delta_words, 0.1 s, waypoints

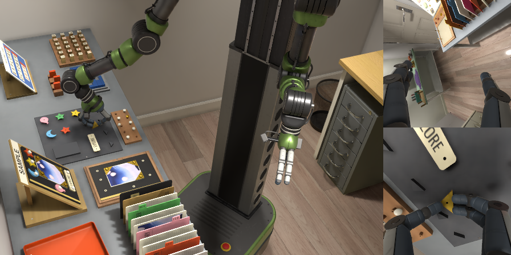R -289 1435 1534, 7 100 0, -100 7 7, 15, tips 0 -16 129, 12 16 130, -12 16 131. L 351 1113 998, -16 65 -74, 13 76 64, 126, tips 0 75 145, 12 -74 147, -12 -74 147. Base. Camera 1434, 5 68 73, 100 -8 0

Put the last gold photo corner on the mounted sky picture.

R up 4 tipaway 0 close 15t500503498i500498499m500498499 L right 0 tipaway 0 B499500500
